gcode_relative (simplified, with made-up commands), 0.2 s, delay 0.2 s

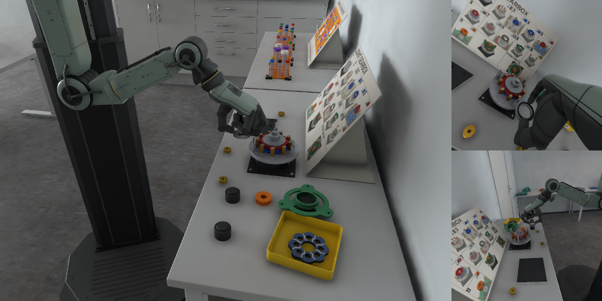R 256 411 119, 0 0 -100, 49 87 0, 24, tips 23 26 129, 23 85 131, 8 54 76, -14 51 68. Base. Camera 1046 167 603, -81 20 -54, 25 97 -2

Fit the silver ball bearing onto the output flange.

G91 G1 X-2.8 Y38.0 Z-6.1 A-0.2 B-0.1 C1.2 S9.2
